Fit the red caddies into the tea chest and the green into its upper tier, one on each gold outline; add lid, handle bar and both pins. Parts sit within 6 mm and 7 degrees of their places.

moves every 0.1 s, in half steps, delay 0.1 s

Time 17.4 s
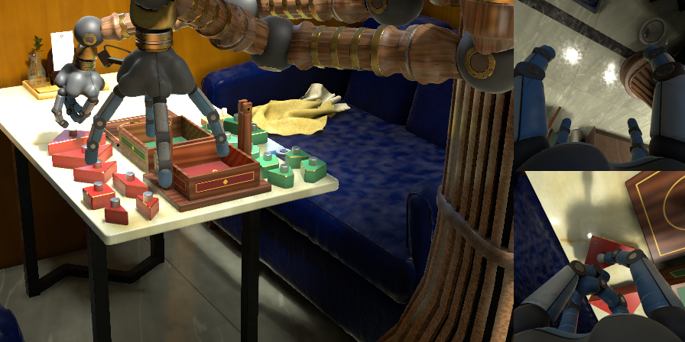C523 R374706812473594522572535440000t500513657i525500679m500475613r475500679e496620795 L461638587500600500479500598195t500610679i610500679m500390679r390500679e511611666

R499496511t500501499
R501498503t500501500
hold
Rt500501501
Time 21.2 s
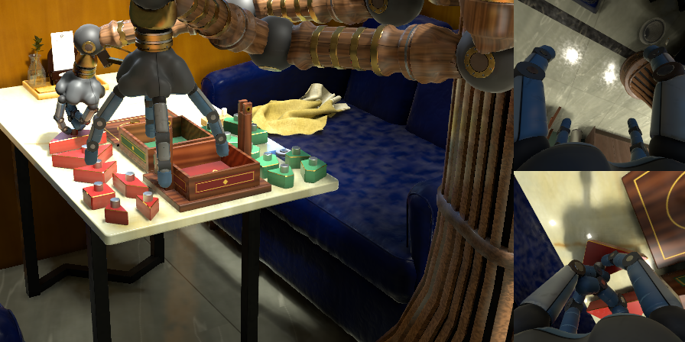C523 R375710812476594523567534434000t500513658i519500678m500475613r482501678e496620794 L461638587500600500479500598195t500610679i610500679m500390679r390500679e511611666

R544406442500558500500
R551404434500566500500
R554424435499570497500
R555452438499572497500
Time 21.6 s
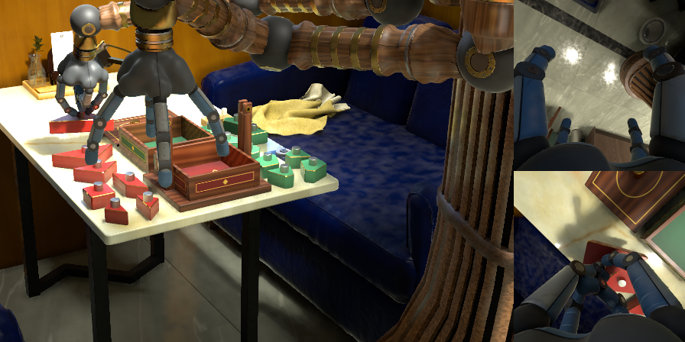C523 R383693801485594531537535414000t500512658i519500678m500475613r482501678e497613797 L461638586500600500479500598195t500610679i610500679m500390679r390500679e511611666

R555478443499572497500
R558492446500572496500
R562496448498570495500e479510474
R562496451499570497500
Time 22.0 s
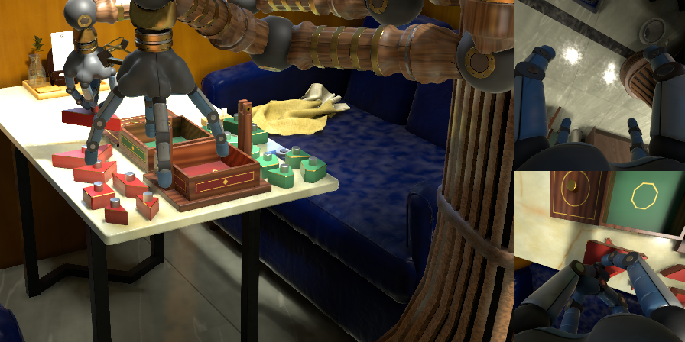C523 R396687788503594534486534407000t500513658i519500678m500475613r482501678e494613794 L461638587500600500479500598195t500610679i610500679m500390679r390500679e512611666

R564496456499572497500e492506489
R568498458499572497500e496486498
R570496463499572497500e499468506
R571496466497572496500e510458516
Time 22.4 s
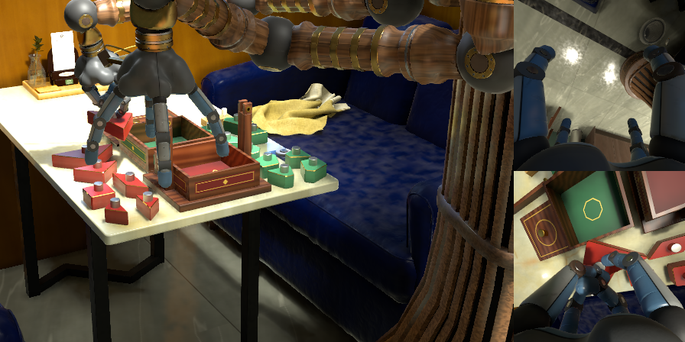C523 R412687777522594526435534432000t500513658i519500678m500475613r482501678e496610796 L461638587500600500479500598195t500610679i610500679m500390679r390500679e512611666

R571496470496572498500e514466521
R573494474498572499500e527480531
R577496476496572498500e539500537
R580498479497572496500e548522542
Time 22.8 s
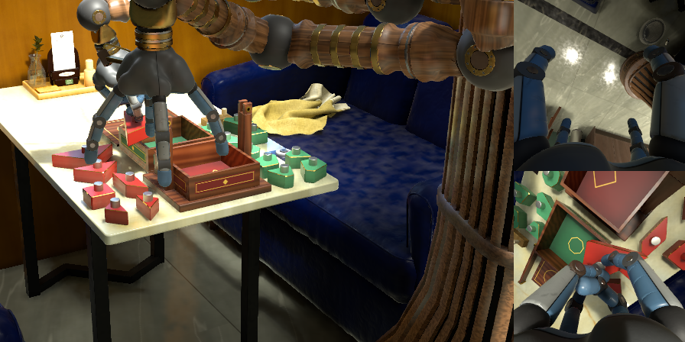C523 R428687770531594511409533476000t500512658i519500678m500475613r482501678e504605805 L461638587500600500479500598195t500610679i610500679m500390679r390500679e512611666

R580494482496572498500e559522547
R584500484496570498500e572522553
R585496486496570498500
R586496489496570498500
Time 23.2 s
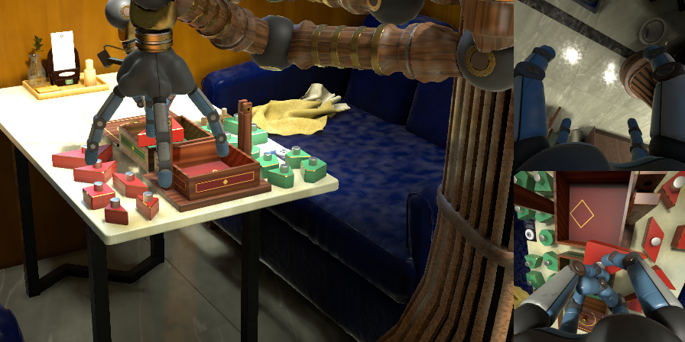C523 R446687766532594492409533526000t500512658i519500678m500475613r482501678e521608817 L461638587500600500479500598195t500610679i610500679m500390679r390500679e511611666

R578500492498564499500
R567506495499552497500e575518533
R544512497496534498500e551518519
R521516497496518498500e523518507
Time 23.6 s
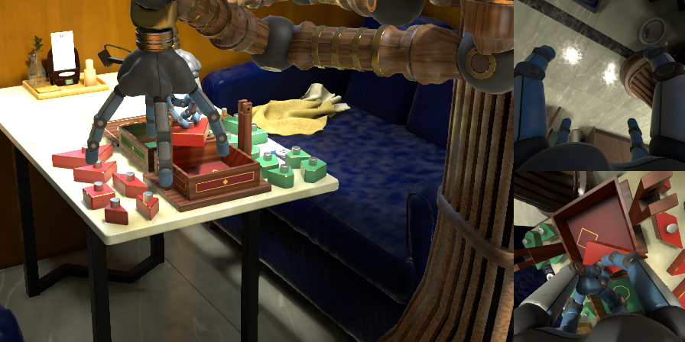C523 R460688764526594480427533560000t500513658i519500678m500475613r482501678e535611824 L461638587500600500479500598195t500610679i610500679m500390679r390500679e511611666

R508512497
hold
R503496499
hold
